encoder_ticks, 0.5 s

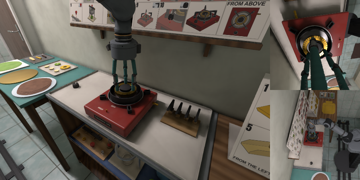R joints -35 54 58 68 -17 64 19, 633 -60 128, -1 0 -100, -82 -58 0, 66. Torso joints 831. Base. Camera 250 -372 434, 69 46 -56, 56 -83 0
1647,2662,2705,2823,1850,2773,2262,66,831,0,0,2048

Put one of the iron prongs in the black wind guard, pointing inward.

1668,2665,2677,2826,1856,2786,2231,29,831,0,0,2048
